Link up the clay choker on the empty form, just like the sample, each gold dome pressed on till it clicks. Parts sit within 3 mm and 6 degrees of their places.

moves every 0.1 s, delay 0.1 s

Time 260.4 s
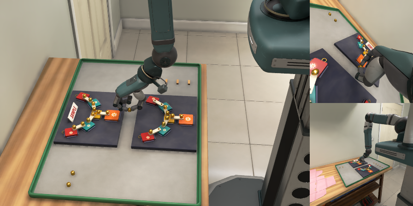C541 R476720499500600500400500500001t517534606i518558608m506543569e505579503

R541502538500511499500t501501500i501497498
R532507530501509500500
R521512520501506500500
R510510510500503500500
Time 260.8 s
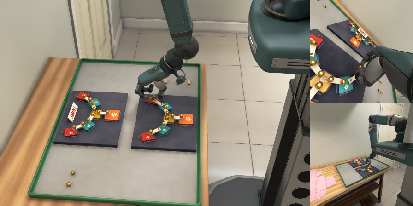C541 R492721513500600500401500514001t518534606i519557608m506543569e505581515

hold
hold
hold
hold
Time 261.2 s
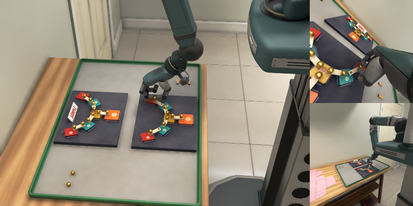C541 R495723516500600500402500517001t518534606i519557608m506543569e504585518

hold
R500500501500500500500
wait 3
R500501500
R500502501
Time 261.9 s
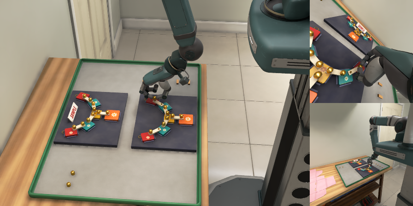C541 R495723516500600500402500517001t518534606i519557608m506543569e505585518

R500503501
R500504501
hold
R500502500
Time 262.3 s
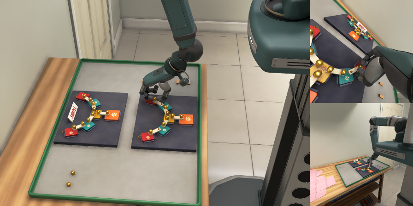C541 R495725516500600500402500517001t518534606i519557607m506543569e504586518

hold
R500501500
hold
hold
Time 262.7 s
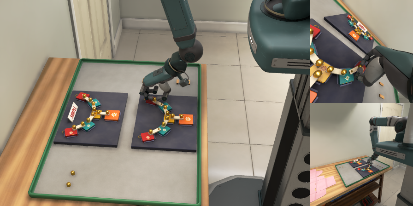C541 R495725516500600500402500517001t518534606i519557607m506543569e504587518

Rt500501500i500499500
hold
Rt500499500i500501500
Rt500497500i500503500
Rt500495501i500505499
Rt500496500i500504500
Rt500499500i499503500m500500502
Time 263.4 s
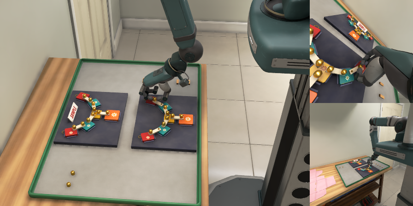C541 R495725516500600500402500517006t518531606i519560607m506543569e504587518

Ri499502500m500500504
R500498500m500500504
R498492497m500500503
R493486492499498500500m500500502
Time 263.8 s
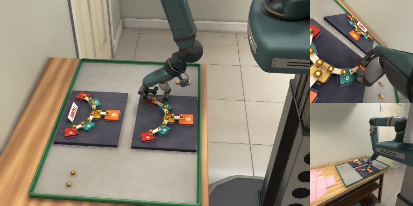C541 R495725516500600500402500517009t518530607i518563607m506543572e504586518

R482488479499494500500
R471493465499491500500
R464498456498489500500
R462499452498489500500
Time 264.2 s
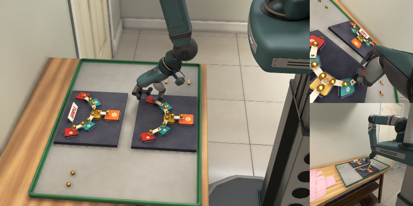C541 R488721508500600499401500510009t518530606i518564607m506543574e505581511

R462500451498490500500
R461499451498491501500
R461500451498492500500
R461500451498493500500
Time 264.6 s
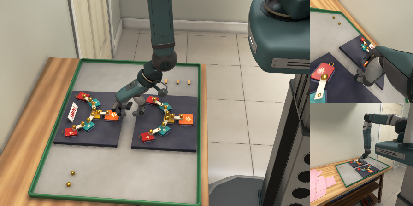C541 R473721489500600496400500496009t518530606i518564607m506543574e505580497

R462500451498494500500
R462499451497494500500
R462499451498495500500
R462500451498495500500
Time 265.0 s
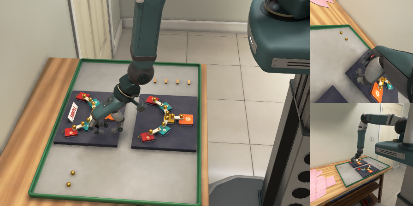C541 R457721470502600494401501486009t518530606i518564607m506543574e506583486

R462501452498496501500
R464505454498496501500
R471513464498498500500
R481519475498499500500
